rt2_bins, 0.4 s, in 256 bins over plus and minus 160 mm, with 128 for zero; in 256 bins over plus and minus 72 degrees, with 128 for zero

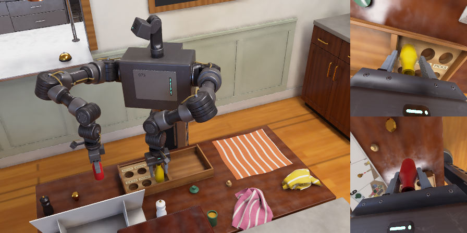R 508 -201 152, 0 0 -100, -91 -42 1, 43. L 431 64 80, 0 0 -100, 50 -87 0, 58. Base. Camera 1634 423 1272, -80 -18 -57, -19 98 -4

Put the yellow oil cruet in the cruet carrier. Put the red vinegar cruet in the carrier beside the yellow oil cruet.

0 122 154 128 128 128 129 164 128 132 176 128 128 129 120 128 128 128
